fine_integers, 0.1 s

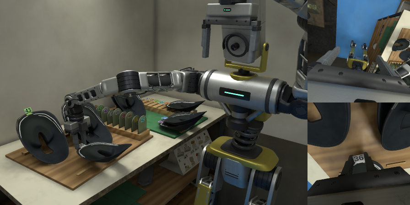R 396 -568 67, -1 9 -100, -99 -12 0, 31. L 395 84 531, 0 0 -100, 0 -100 0, 110. Base. Camera 1032 366 628, -74 -60 -31, -63 78 1
39626,-56786,6658,-23001,20433,1064,3085,39486,8429,53122,31397,17,6,11000,0,0,0

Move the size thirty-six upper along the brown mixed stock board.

39583,-57119,5356,-22917,20356,1287,0,39485,8420,53122,31399,14,5,11000,-14,-1,-2
